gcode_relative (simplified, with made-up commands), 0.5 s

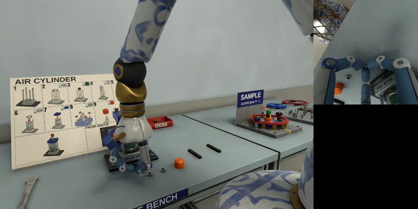R 405 181 873, 0 0 -100, 100 8 0, 8, tips 0 -12 131, 10 6 131, -11 6 131. Base. Camera 25 334 1126, 85 -49 -20, -51 -86 -4

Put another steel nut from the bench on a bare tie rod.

G91 G1 X-0.1 Y-0.7 Z102.3 A0.2 B0.1 C-14.6 S0.0
